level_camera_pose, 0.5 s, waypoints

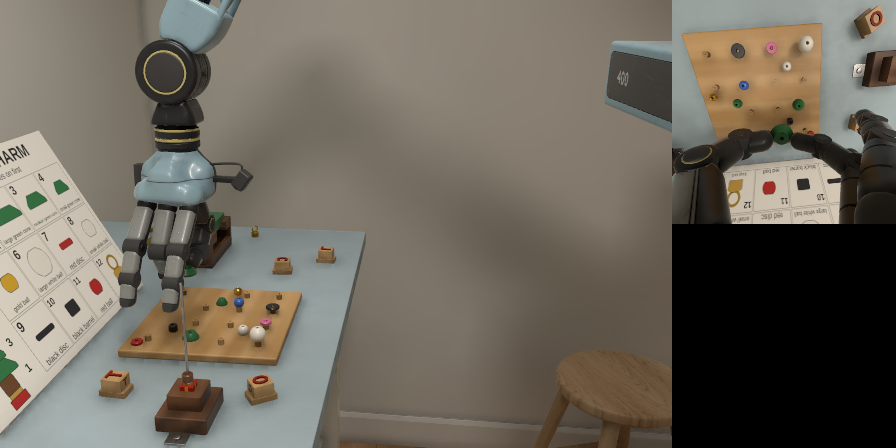R -215 363 889, -1 100 -5, -24 -5 -97, 21, tips 0 -26 158, 30 100 174, 0 18 160, -30 98 174. Base. Camera 1261, 0 31 95, 100 0 0
R446591472499600495476495403021t500500500i500500500m500500500r500500500 B500500500

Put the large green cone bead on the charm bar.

R449581464498600496441496419006t500504498i500497501m500494497r500499501
